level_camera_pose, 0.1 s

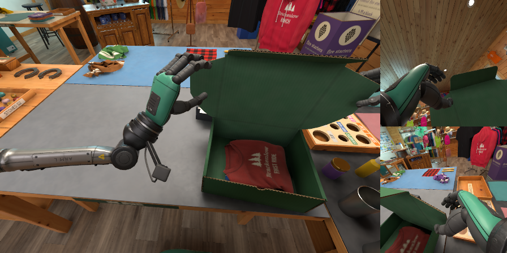R 430 250 346, -69 71 13, 17 -2 99, 56, tips 15 11 124, 21 82 126, 4 82 125, -13 83 122, -27 85 109. L 27 186 309, 78 7 62, -1 99 -11, 56, tips 14 -11 125, 21 -82 125, 4 -82 126, -12 -83 121, -28 -85 109. Base. Head 6 40. Camera 505, -1 73 68, 100 1 0
R608562337431571513517498599056t500500500i500500500m500500500r500500500l500500500 L507547327578507562499599489056t500500500i500500500m500500500r500500500l500500500 B500500500 E500500

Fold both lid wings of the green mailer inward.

Ri500501500l500499500 L502547329578519560496596474056r500499500
